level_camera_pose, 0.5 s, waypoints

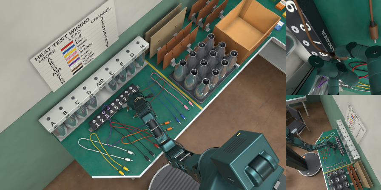R -70 1446 551, -39 90 18, -11 15 -98, 23, tips 0 30 106, 11 6 143, -15 8 141. Base. Camera 1505, 1 92 39, 100 -1 0
R482861388461590518489515402023t500500500i500500500m500500500 B500500500

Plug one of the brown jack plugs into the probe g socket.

R475855388451574546514559420008i496497497m504498498
